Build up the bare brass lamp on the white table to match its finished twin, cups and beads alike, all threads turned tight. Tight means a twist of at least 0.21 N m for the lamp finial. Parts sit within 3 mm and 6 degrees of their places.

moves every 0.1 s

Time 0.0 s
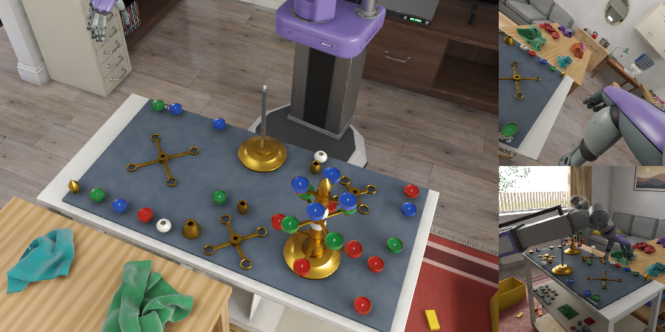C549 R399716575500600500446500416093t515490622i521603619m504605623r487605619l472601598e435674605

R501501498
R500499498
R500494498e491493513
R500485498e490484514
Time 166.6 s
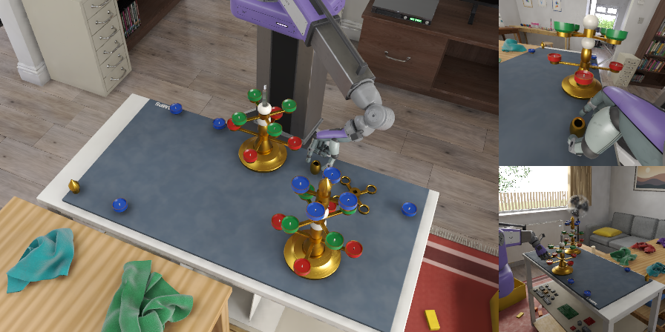C549 R551776495469586460421500561021t515520622i516574623m506536586r491531578l482532571e581732520

Rt500504500i500495500
Rt500504500
Rt500499500i500496500
Rt500507498i501489498m500499499r500500498l501500499
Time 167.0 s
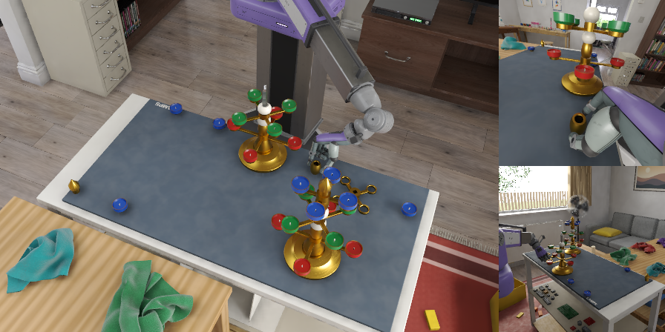C549 R552780495469586460421500561014t515523622i515569623m506536586r491531578l482532571e581733520

Rt501514495i502482496m500498496r500499496l501499496
Rt502520494i503479495l502499496
Rt502520494i503481496m500498496r500499496l502499496
Rm500498496r500499496l502500496
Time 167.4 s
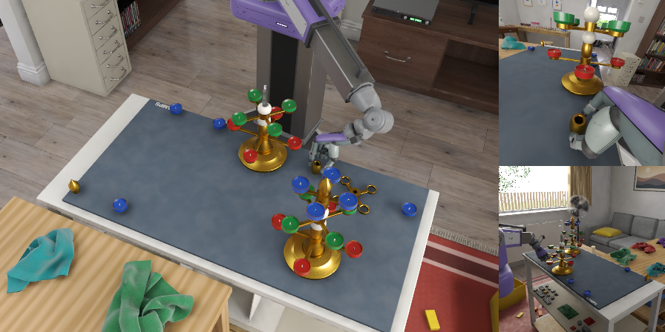C549 R552780495469586460421500561011t515524622i516566623m506534583r491530575l483531566e581733520

Ri503481495m500499496r500499496l501499496
Rt501518495i502484496m500499496r500499496l501499496
Rt501516495i501485496m501499496r500499496l501499496
Rm501499496r500499496
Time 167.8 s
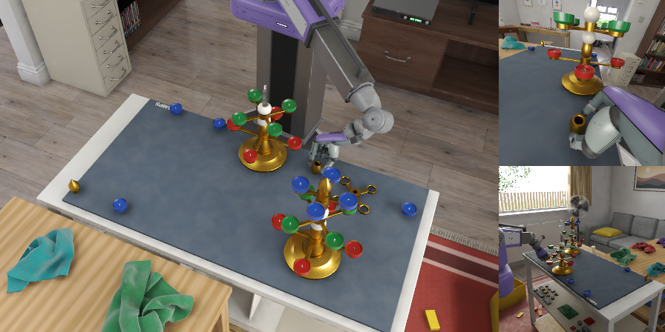C549 R552780495469586460421500561011t515523622i516565623m506533578r492529571l484530561e581733520

Rt502519494i503482496m500499496r500499496
Rt502520494i503481495m500499496r500499496l500501499
R502495499m500500496r500500496l500501499
R504484499t502518495l500501499
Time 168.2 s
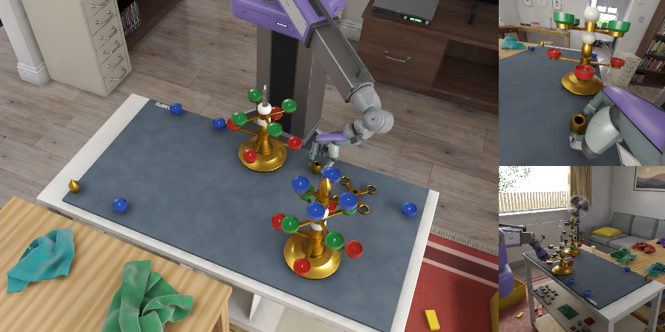C549 R552779495469586460421500561010t515524622i515566623m507532573r492528567l483530558e582733520

R505468500
R504452501t502519494m500501498r500500497
R498439502
R489433502
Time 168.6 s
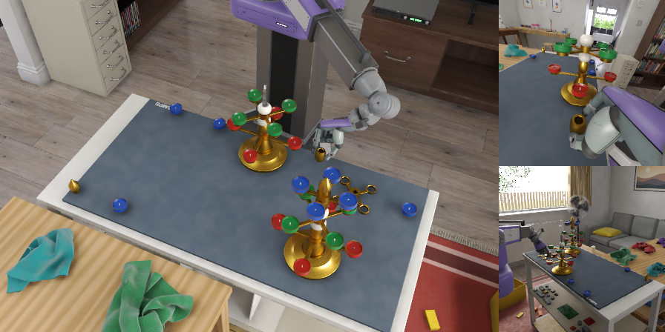C549 R553763496470587460421500561011t515523622i515565623m507533570r492528565l483531557e582719521

R478433502
R469435502500500500500
R462438503
R458441504
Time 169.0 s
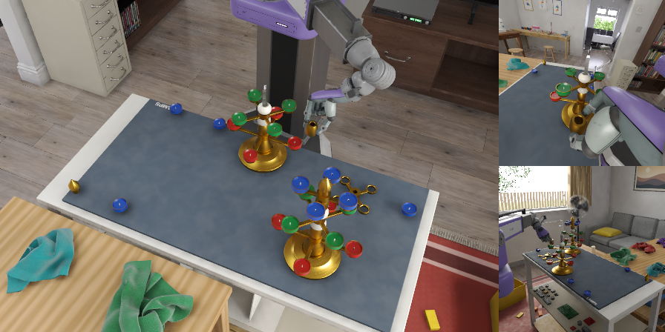C549 R542738497470587460420501561011t515523622i515565623m507533570r492528565l483531557e573697523

R457442505
R457442507500499501500
R460443514500498501500
R464445522500496501500
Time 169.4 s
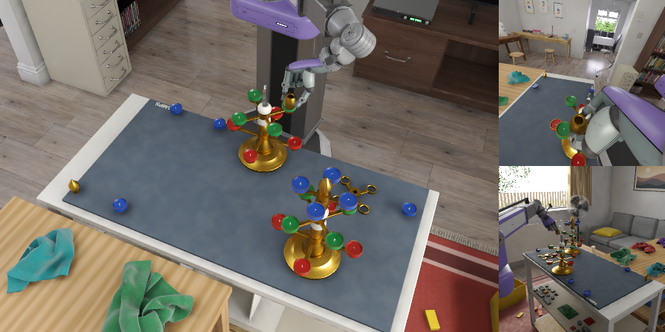C549 R526715500471587460420501560011t515523622i515565623m507533570r492528565l483531557e559678527

R468459528500493501500
R469481528500489501500
R474501521500489501500
R483509512500492501500
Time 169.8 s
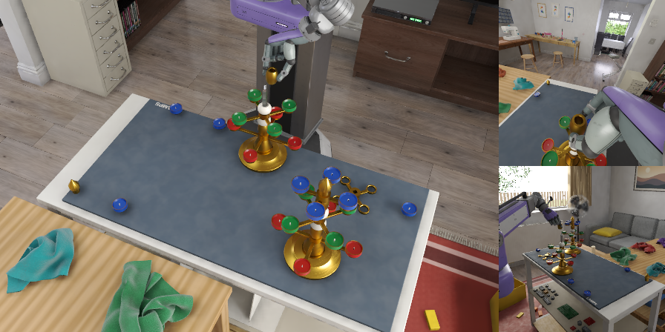C549 R516705510475587457414501551011t515523622i515565623m507533570r492528565l483531557e548670542

R492508504500496501500
R497506500
hold
hold
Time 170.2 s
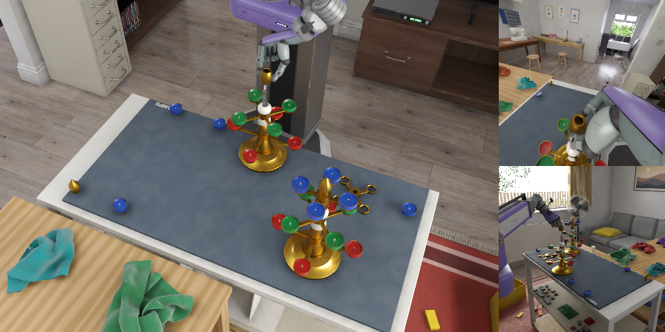C549 R512707512477587456411500546011t515523622i515565623m507533570r492528565l483531557e545672545

hold
hold
R500504499499500500500
R499507500499500499500
R498512500
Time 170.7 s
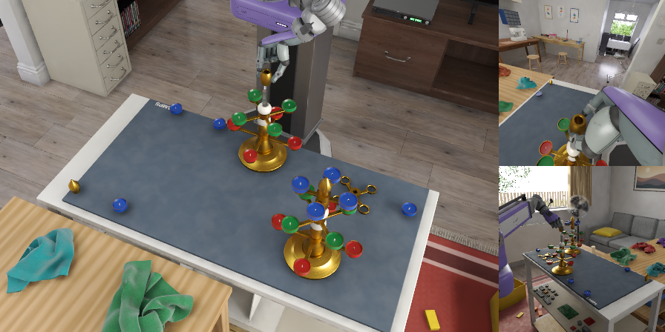C549 R512708512477586455411501546011t515523622i515565623m507533570r492528565l483531557e545672545

R499514499
R500517498
R501518498
R501519499
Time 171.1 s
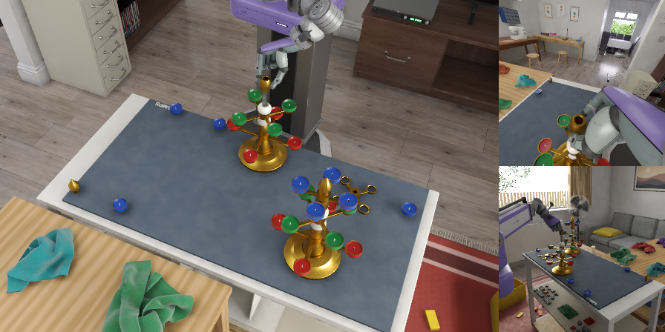C549 R512714512477586455411501546011t515523622i515565623m507533570r492528565l483531557e545677545

R501520499
R500525499
R500529498
R500526499
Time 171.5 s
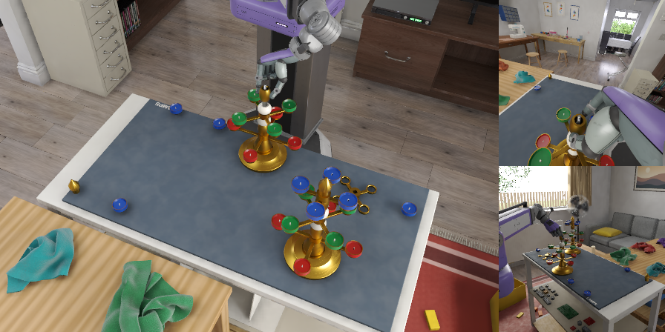C549 R512723512477586455411501546011t515523622i515565623m507533570r492528565l483531557e545684546

R501520499
R501511499
hold
hold
R500501499
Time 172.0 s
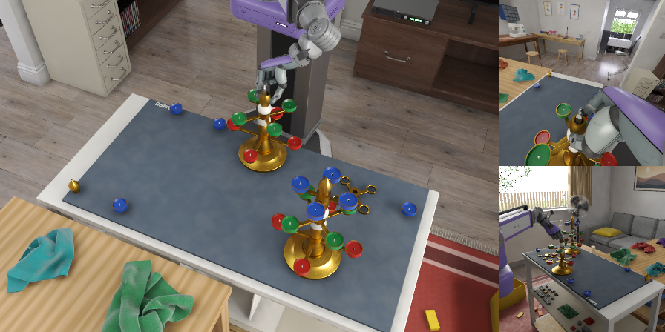C549 R512727512478586455411501546011t515523622i515565623m507533570r492528565l483531557e545688546

hold
R500502499t501510497i502491498r500500499
R500502498500499500500t501500500i500501500r500500501l501500500
R500502498500498500500t500499500r499500500l500500499
Rr500500499l499500500
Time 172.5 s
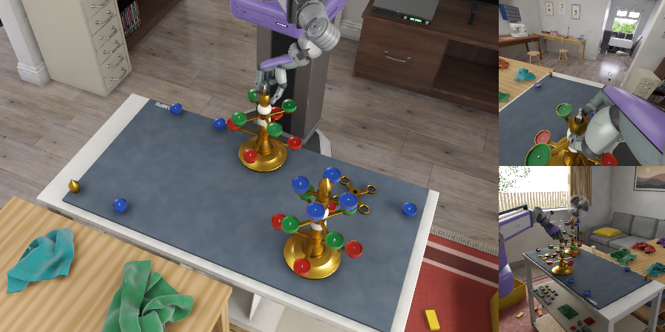C549 R512727512478586455411501545013t515522622i515567623m507533570r492528565l483531556e544688546

R500495498t500499500i500499500r500500499l500500501
R499484497500499500500t500499500i500501500l500500501
R501469494500496500500t500495500i500505500m500500501r500500501
R504455489500492500500t500493500i500511500m500502505r500501506l500499505
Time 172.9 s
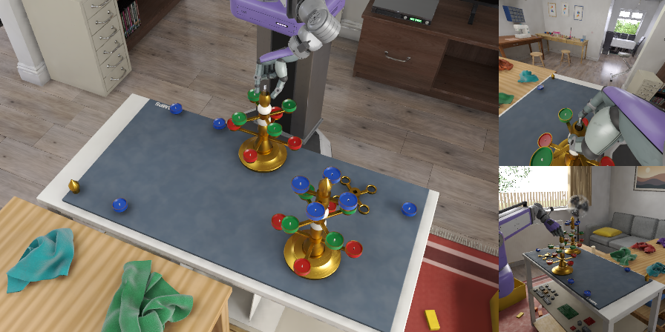C549 R512719511480586454409501542018t515519622i515570623m507533571r492528566l483531557e544683546

R515454481500483500500t500493500i500512500m499501510l500501509
R532466472500473501500t500496500m499502512l500501506
R547488466500465501500r499501503l500502508
R554510463500462501500m500501503r499501503l500501506
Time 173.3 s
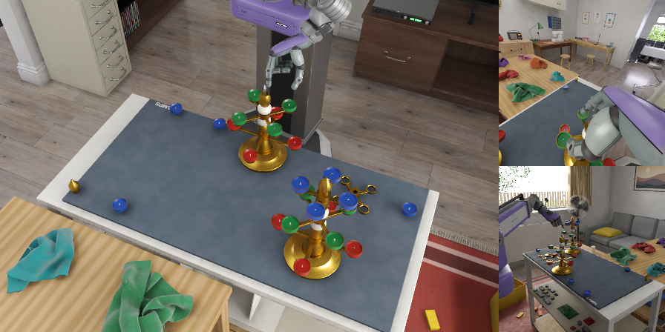C549 R525708501496587450400500509029t515514622i515581623m506535583r492530573l482531566e548672547

R555524461500460500500m500501503r500501503l500501506
R554529459499459500500m500501503r500501503l500501502
R554529455499458499500r500501503l500501502
R552529452499457499500m500501502l500501502
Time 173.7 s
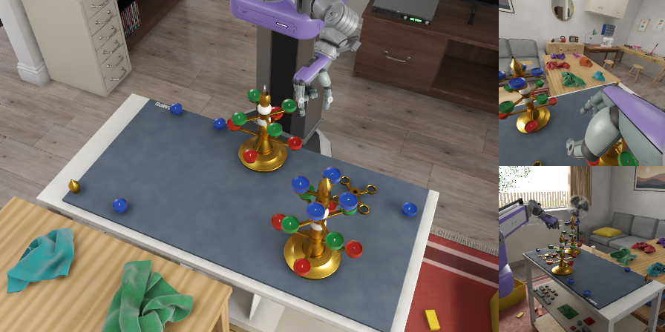C549 R543716489517587453406500465029t515514622i515581623m506536585r492531577l482532569e553679545

R549532452500458499500
R546540457500460500500
R541550466499466500500
R536560476499473499500
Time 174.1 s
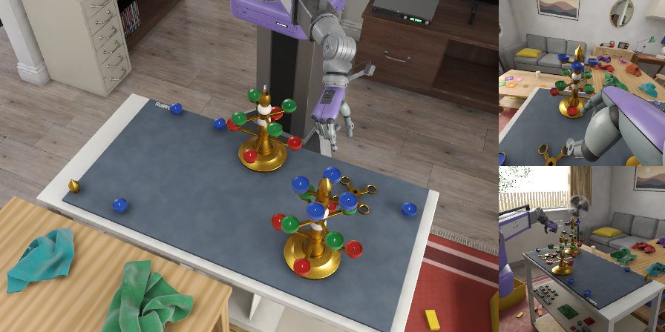C549 R563732473538587469438500421030t515514622i515581623m506536586r492532578l482533571e552690534

R531568485499479499500
R527571492500484499500
R523571497500488499500
R520569500500491499500
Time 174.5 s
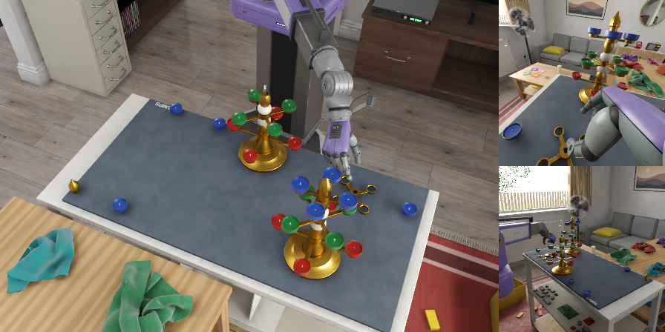C549 R573757471545587477455500411030t515514622i515581623m506536587r492532578l482533571e554710529

R516560502500493500500
R512548503
R508532502500497500500
R504518501
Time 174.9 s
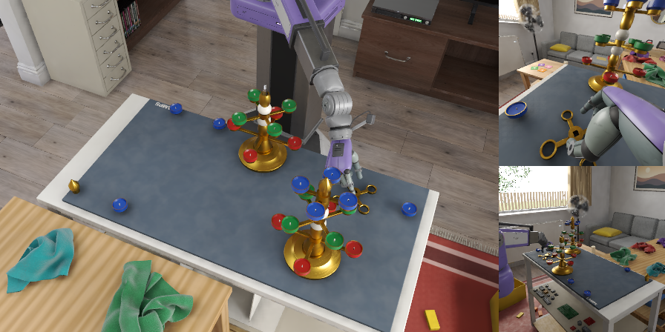C549 R577773472546587480460500408030t515514622i515581623m506536587r492532578l482533571e556726529

R502508499
R501505499501500500500
hold
hold
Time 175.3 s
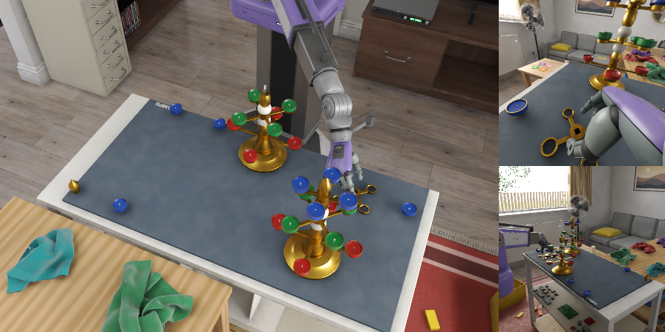C549 R577774472546587480460500408030t515514622i515581623m506536587r492532578l482533571e556727529

hold
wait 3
R500511499t500503500i500495500
R500519499t500507500i500491500
R500524499t500510500i500489500
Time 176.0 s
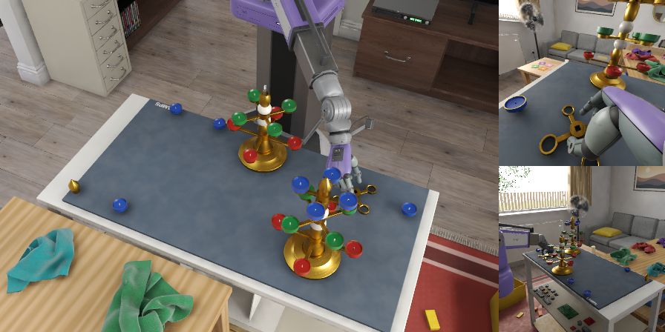C549 R577778472546587480460500408022t515518622i515574623m506536587r492532578l482533571e556730529

R500522499t500509500i500489500
R500515499i500494500
Rt500505500i500501500
Rt500499500i500498500
Rt500505498i501490498m500499499r500499498l501500499
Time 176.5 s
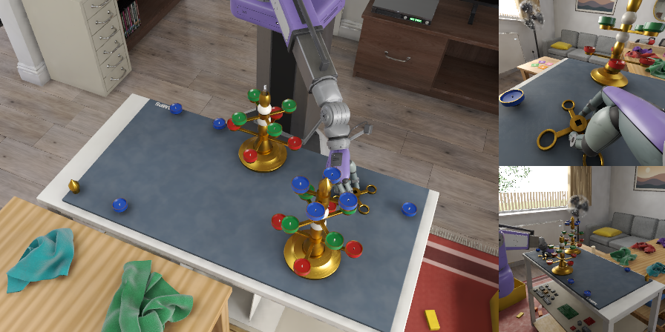C549 R577782472546587480460500408013t515524622i515568623m506536586r492531578l482533570e556734529

Rt501512496i502483497m500498496r500499496l501499496
Rt502517494i503480495l502499496
Rm500498496r500499496l502499496
Rt502518495m500498496r500499496l502500496
Rm500498496r500499496l501499496
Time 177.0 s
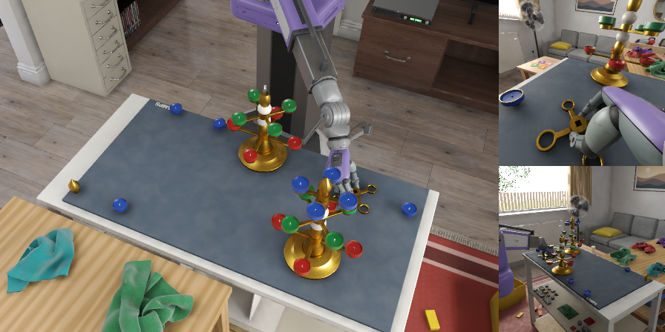C549 R577782472546587480460500408010t515525621i516566623m506534582r492530574l483531566e556734529

Ri502482496m500499496r500499496l501499496
Rm500499496r500499496l500499496
Rm500499496r500499496
Rt502518495m500499496r500499496l500500497
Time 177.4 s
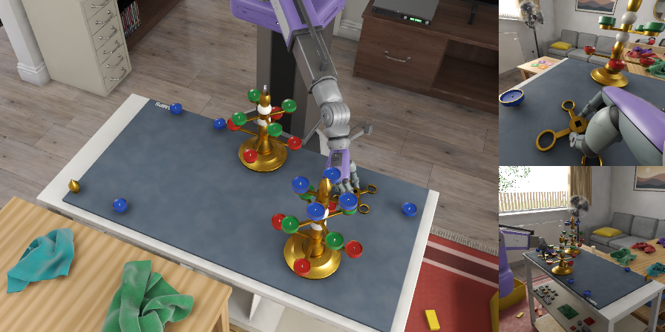C549 R577782472546587480460500408009t515524622i516565623m507532575r492529568l483530559e556734529

Rm500499496r500499496
hold
R499496499m500500497r500500497l500501499
R497486500500498500500
R491470502500496500500
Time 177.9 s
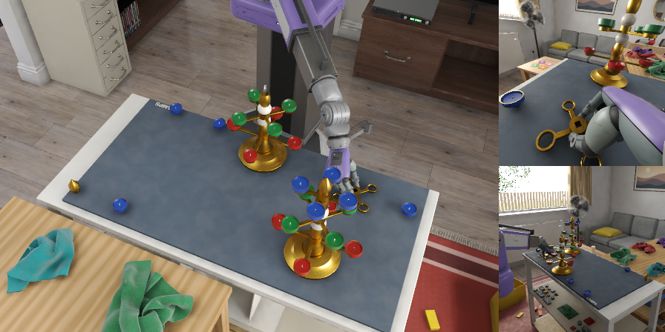C549 R577781472546587480460500408010t515523622i516564623m507532572r492528566l483531557e556732529

R485455505500493500500i502485496m500501498r500501498l501500500
R479445508500490500500
R474440511500488500500t502520493
R471439513500486500500
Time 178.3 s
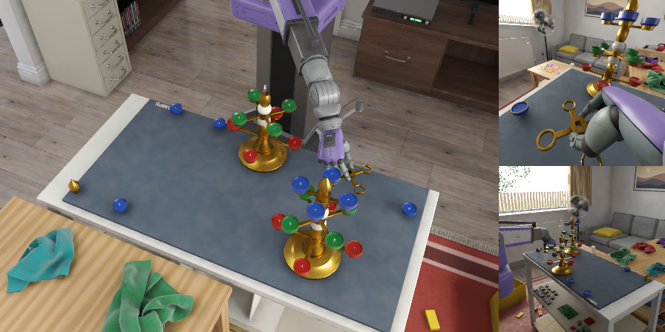C549 R569761475548587486472500404010t515524622i515566623m507533570r492529564l483531556e546716531

R469440515500485500500
R467441516500484500500t502517495i503481496
R465442517500484500500
R464443518500485499500
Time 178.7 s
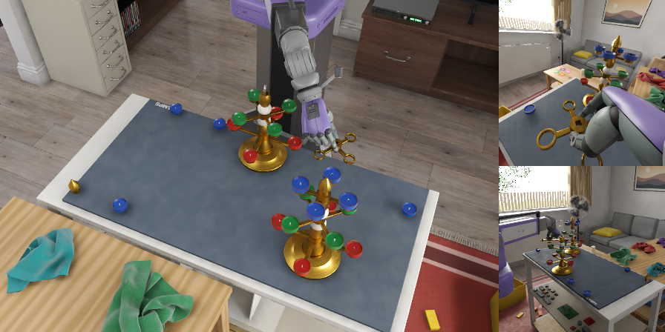C549 R557738482549587495491500400010t516524622i516565623m507533570r492529564l483531556e531697534

R462445519501485499500
R460447520501487500500i502484496
R458451522501488500500
R454456525500491500500
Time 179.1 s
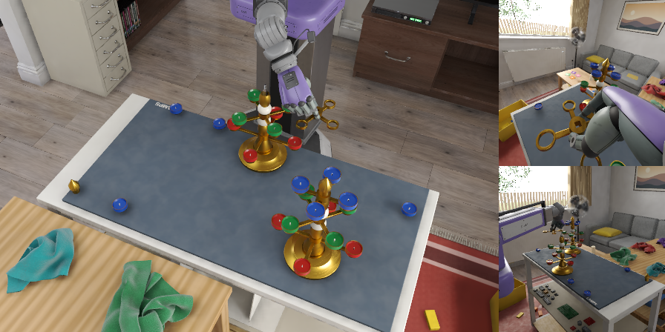C549 R542717490550587504508500400010t516523622i515564623m507533570r492529564l483531556e515680538

R449463527501493500500
R446474530501492500500
R447488532501486500500
R454501530501482500500
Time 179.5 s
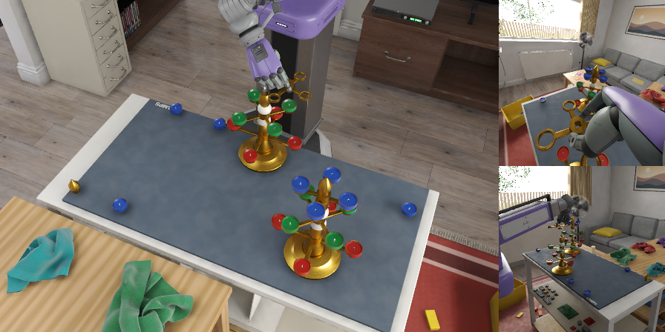C549 R523705502549587509520499402010t516523622i515564623m507533570r492529564l483531556e497670545

R464510525501480500500
R476513517501483500500
R486511509501488500500
R494507503
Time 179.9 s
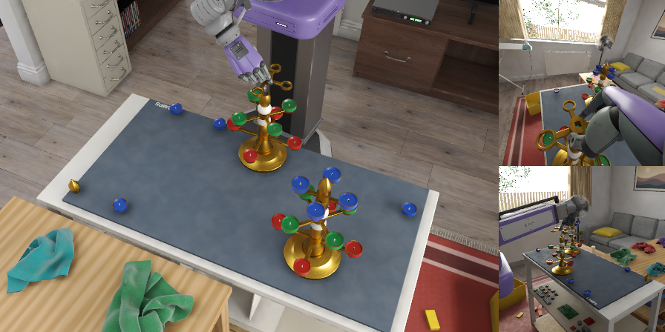C549 R512708510546587519541499409010t516523622i515564623m507533570r492529564l483531556e485673545

hold
hold
hold
R500502498501500500500
hold
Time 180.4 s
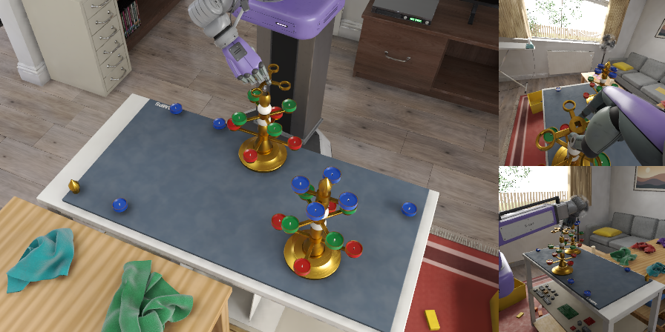C549 R512709511546587521542500409010t516523622i515564623m507533570r492529564l483531556e484673544

hold
hold
R501503496500497501500
R501505495501494502500
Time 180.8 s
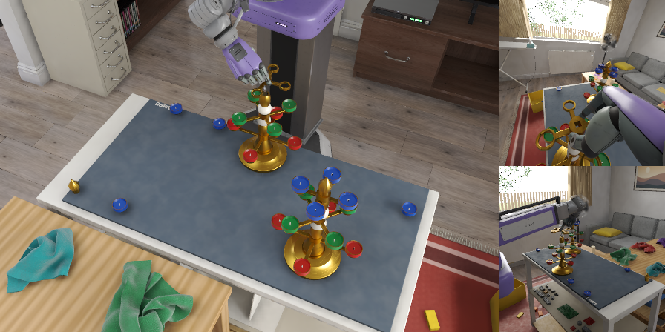C549 R512709510545587522544500410010t516523622i515564623m507533570r492529564l483531556e484673544

R501509495501494502500
R500512497
R500516498
R500518499
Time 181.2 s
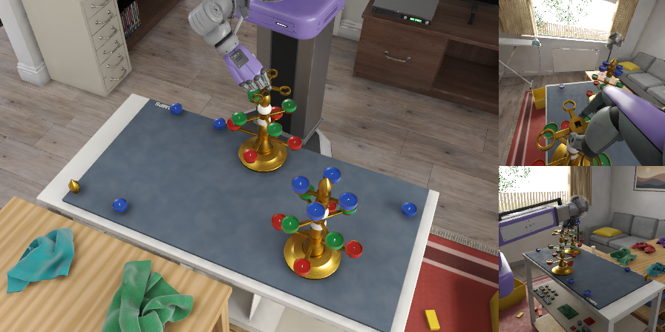C549 R512714510542587524548501412010t516523622i515564623m507533570r492529564l483531556e484676541

R500519499
R500517499
R500512498
hold
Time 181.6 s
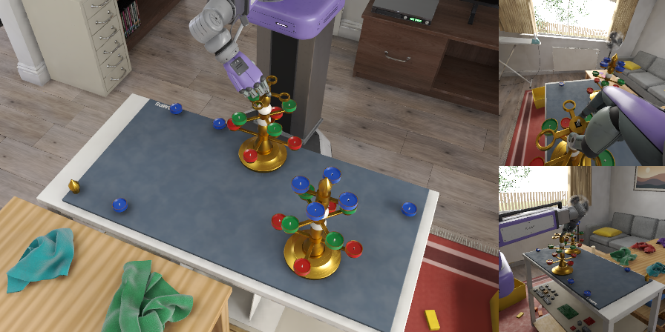C549 R512719510543587524548501412010t516523622i515564623m507533570r492529564l483531556e484680541

hold
hold
R501502498500501500500t500510498i501492499
R501502498500502500500t500501500i500501500r500500501
Rt500499500r500500501
